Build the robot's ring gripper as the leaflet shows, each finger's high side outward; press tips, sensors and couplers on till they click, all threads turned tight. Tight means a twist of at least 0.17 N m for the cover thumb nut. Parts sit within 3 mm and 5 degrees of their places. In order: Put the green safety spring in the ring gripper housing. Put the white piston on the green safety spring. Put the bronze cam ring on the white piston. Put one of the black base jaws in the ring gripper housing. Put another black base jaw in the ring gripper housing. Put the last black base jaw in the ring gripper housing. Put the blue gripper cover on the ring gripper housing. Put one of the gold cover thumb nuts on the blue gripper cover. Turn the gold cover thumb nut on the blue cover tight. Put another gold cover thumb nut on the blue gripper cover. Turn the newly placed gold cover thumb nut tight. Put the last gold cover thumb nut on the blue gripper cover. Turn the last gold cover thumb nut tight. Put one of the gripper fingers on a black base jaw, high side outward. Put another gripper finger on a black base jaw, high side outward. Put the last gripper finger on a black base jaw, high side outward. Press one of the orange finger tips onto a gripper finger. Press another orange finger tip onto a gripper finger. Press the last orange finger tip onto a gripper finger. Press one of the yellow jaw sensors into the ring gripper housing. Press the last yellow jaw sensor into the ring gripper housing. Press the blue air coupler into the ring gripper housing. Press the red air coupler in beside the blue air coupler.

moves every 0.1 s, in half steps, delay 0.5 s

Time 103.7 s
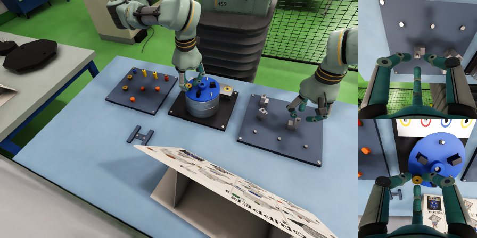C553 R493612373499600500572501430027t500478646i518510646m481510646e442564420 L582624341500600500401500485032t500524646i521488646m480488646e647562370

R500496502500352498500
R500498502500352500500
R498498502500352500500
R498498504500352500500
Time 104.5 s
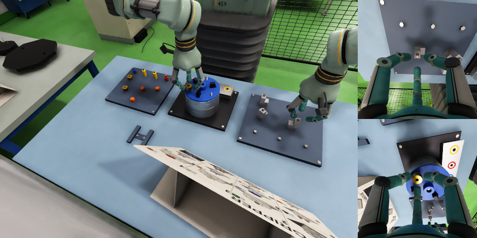C553 R493612373500600500573500569031t500477646i520512646m479512647e441553421 L582624341500600500401500485032t500524646i521488646m480488646e647562370

R500498504500352500500
R498498504500352500500
R498498504502352500500
R498498502500352500500
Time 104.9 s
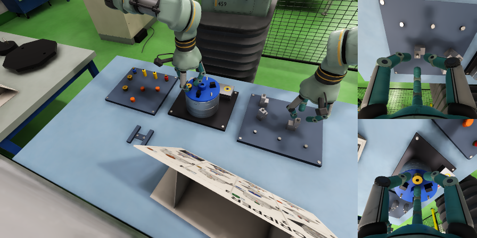C553 R493612373500600500503500600031t500477646i520512646m479512647e441548422 L582624341500600500401500485032t500524646i521488646m480488646e647562370

R500498502500352500500
R500498502500352500500
R498496504500352500500
R498496504502352500500
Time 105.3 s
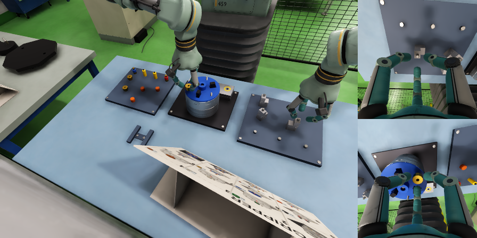C553 R493612373500600500439500579031t500477646i520512646m479512647e442544422 L582624341500600500401500485032t500524646i521488646m480488646e647562370

R498496504502350500500
R500498502502350500500
R500498502500352498500
R500498502500352498500
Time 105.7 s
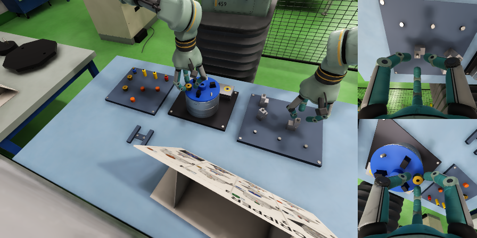C553 R493612373499600500401499512031t500477646i520512646m479512647e443540422 L582624341500600500401500485032t500524646i521488646m480488646e647562370

R498496504500352498500
R498498504500356500500
R498502504500378500500
R500506502500408500500
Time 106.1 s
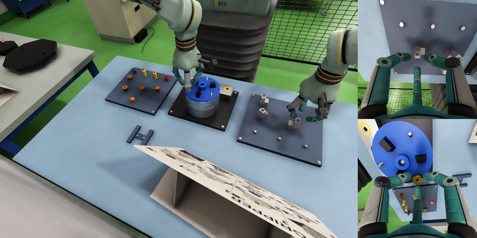C553 R493612373499600500422500438031t500477646i520512646m479512647e444537422 L582624341500600500401500485032t500524646i521488646m480488646e647562370

R500506502500444500500
hold
hold
R498498504
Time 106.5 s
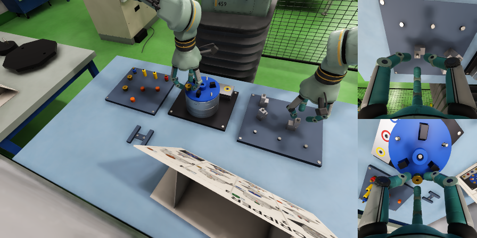C553 R493612373500600500485500401031t500477646i520512646m479512647e445535422 L582624341500600500401500485032t500524646i521488646m480488646e647562370

hold
hold
hold
hold
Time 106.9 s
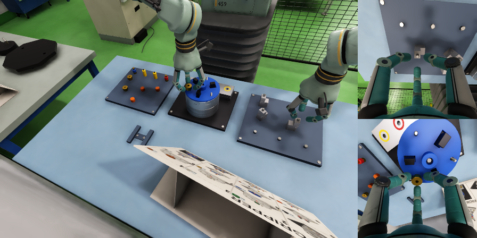C553 R493613373500600500510500400031t500477646i520512646m479512647e445535422 L582624341500600500401500485032t500524646i521488646m480488646e647562370

hold
R498498504
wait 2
R498500504t500504501i497498501m505497500
R498502502
Rt500504500i496498500m505497499
R498502502500502500500t500503499i496498498m504498498
R500500504500516500500t500508497i490494495m511494495
R500500504500536500500t500510495i487492493m513492493
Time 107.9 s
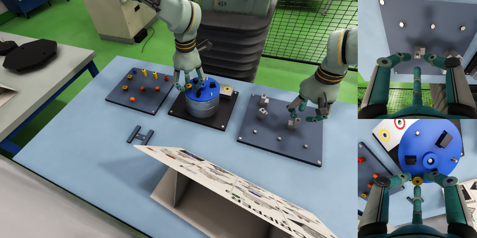C553 R493613374500600500510500400030t500477646i520512646m480511647e445535422 L582624341500600500401500485032t500524646i521488646m480488646e647562370

R500498504500572500500t500511495i486492493m514492493
R500498504500606500500t500510495i487493493m513492493
R500498504500630500500t500509496e494520496
R500498504500642500500
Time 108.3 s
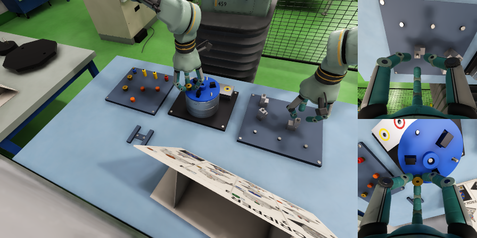C553 R493614373500600500508500400021t500482646i517509646m484509646e445536422 L582624341500600500401500485032t500524646i521488646m480488646e647562370

R500498504498646500500t500511495i485493492m515491492
R498498502498648500500t500513494i483492491m517490490
R498498502498650500500t500514493i481491489m519489488
R498496502500650500500
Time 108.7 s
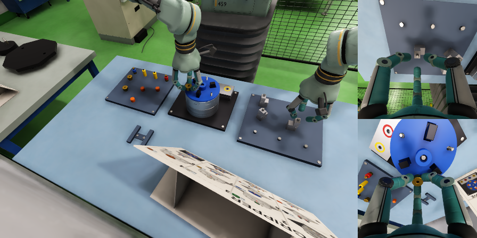C553 R493614374500600500454500411019t500483646i516509646m485509646e444537422 L582624341500600500401500485032t500524646i521488646m480488646e647562370

R498496502500650500500m518489489
R498496502500650500500
R498496502500650500500
R498496504498650502500e496530496
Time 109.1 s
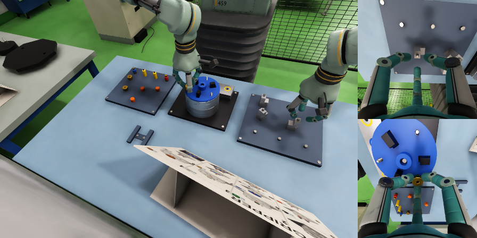C553 R493614374500600500408500460019t500483646i516509646m485509646e443540422 L582624341500600500401500485032t500524646i521488646m480488646e647562370

R498496504498650502500
R498496504498650502500i481491489m519489488
R498496504500650500500
R498496504500650500500
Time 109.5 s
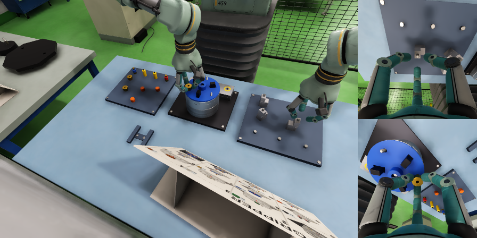C553 R493614373500600500407500537019t500483646i516509645m485508646e442543422 L583624341500600500401500485032t500524646i521488646m480488646e647562370

R498496504500650500500
R498496504500650500500
R498496504500650500500
R498496504500650500500
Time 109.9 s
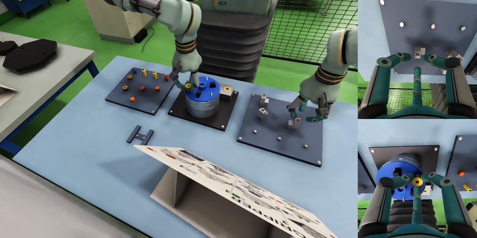C553 R493614373500600500471500596019t500483646i516509645m485508646e441547422 L583624341500600500401500485032t500524646i521488646m480488646e647562370

R498496504500650500500
R498496504500650500500
R498496504500648502500
R498496504500648502500
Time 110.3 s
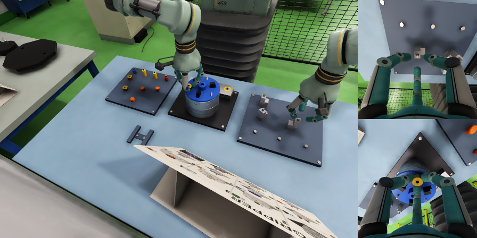C553 R493614373500600500539500592019t500483646i516509645m485508646e441552421 L582624341500600500401500485032t500524646i521488646m480488646e647562370

R500496504500650502500
R500496504498650500500
R500496504498650500500
R500496504498644500500e504544498
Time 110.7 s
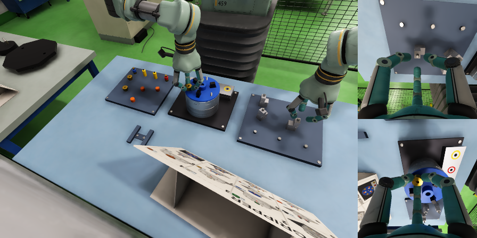C553 R493614373500600500593500537019t500483646i516509645m485508646e440556421 L582624341500600500401500485032t500524646i521488646m480488646e647562370

R500496504500620500500
R500496504500592500500
R500496504500556500500t500512494i483493492m517491491
Rt500510495i486495494m514492493
